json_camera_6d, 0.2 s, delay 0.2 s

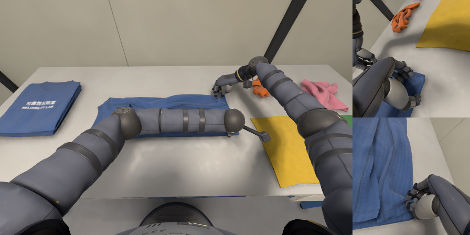R 227 -113 747, 0 61 79, -92 -32 24, 0, tips 16 45 122, 23 58 126, 4 56 125, -12 51 121, -28 53 110. L 243 56 625, 3 57 82, -57 69 -46, 45, tips 15 -20 124, 21 -78 125, 4 -82 125, -12 -79 122, -28 -81 110. Base. Head 0 52. Camera 1343, 0 -62 -79
{"right": {"position": [0.227, -0.113, 0.747], "rotation": [-0.395, 0.727, -0.561, -0.919, -0.315, 0.237], "gripper": 0.000, "thumb": [0.016, 0.045, 0.122], "index": [0.023, 0.058, 0.126], "middle": [0.004, 0.056, 0.125], "ring": [-0.012, 0.051, 0.121], "little": [-0.028, 0.053, 0.110]}, "left": {"position": [0.243, 0.056, 0.625], "rotation": [0.823, 0.450, -0.347, -0.567, 0.686, -0.456], "gripper": 0.045, "thumb": [0.015, -0.020, 0.124], "index": [0.021, -0.078, 0.125], "middle": [0.004, -0.082, 0.125], "ring": [-0.012, -0.079, 0.122], "little": [-0.028, -0.081, 0.110]}, "base": [0.000, 0.000, 0.000], "head": [0.001, 0.909]}

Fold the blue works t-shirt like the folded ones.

{"right": {"position": [0.228, -0.113, 0.748], "rotation": [-0.395, 0.727, -0.562, -0.919, -0.315, 0.238], "gripper": 0.000, "thumb": [0.019, 0.068, 0.110], "index": [0.020, 0.041, 0.119], "middle": [0.004, 0.048, 0.121], "ring": [-0.012, 0.051, 0.122], "little": [-0.027, 0.053, 0.110]}, "left": {"position": [0.244, 0.055, 0.629], "rotation": [0.824, 0.449, -0.345, -0.566, 0.689, -0.454], "gripper": 0.021, "thumb": [0.016, -0.033, 0.122], "index": [0.021, -0.068, 0.124], "middle": [0.004, -0.071, 0.124], "ring": [-0.012, -0.070, 0.122], "little": [-0.028, -0.072, 0.110]}, "base": [0.000, 0.000, 0.000], "head": [0.000, 0.909]}
